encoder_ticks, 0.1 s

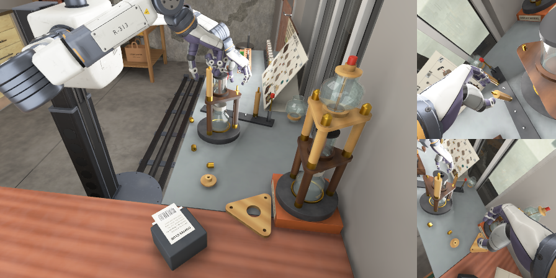R joints 107 63 -81 100 99 -75 5, 549 -269 424, 0 0 -100, 82 57 1, 45, tips 15 17 124, 24 77 126, 7 76 126, -10 40 66, -22 39 59. L joints 85 47 -91 97 61 -57 44, 631 186 197, 0 0 -100, -97 26 0, 39, tips 15 -20 125, 24 -74 125, 7 -74 125, -10 -40 66, -22 -39 60. Torso joints 720. Base. Camera 648 -932 710, -11 78 -61, 99 14 0
3269,2764,1122,3188,3178,1198,2109,45,15,17,124,24,77,126,7,76,126,-10,40,66,-22,39,59,3010,2583,1016,3155,2742,1400,2546,39,15,-20,125,24,-74,125,7,-74,125,-10,-40,66,-22,-39,60,720,0,0,2048

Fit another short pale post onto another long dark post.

3269,2764,1122,3188,3178,1198,2109,44,15,17,124,24,77,126,7,76,126,-10,40,66,-21,39,59,2999,2582,1014,3152,2732,1409,2550,39,15,-20,125,24,-74,125,7,-74,125,-10,-40,66,-21,-39,60,720,0,0,2048
